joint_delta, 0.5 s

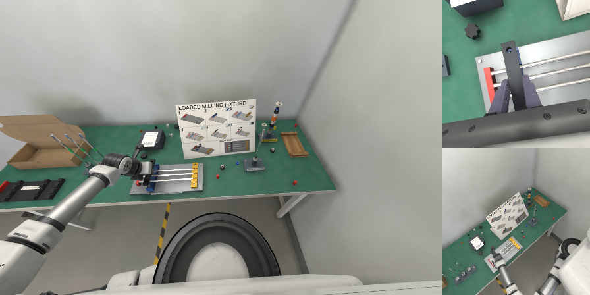R joints -104 91 106 115 102 51 -15, 625 321 94, 41 0 -91, 1 -100 0, 24. Torso joints 674. Base. Head -3 50. Camera 247 -4 701, 64 -3 -77, -5 -100 0

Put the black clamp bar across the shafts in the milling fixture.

R501491511496514493498477
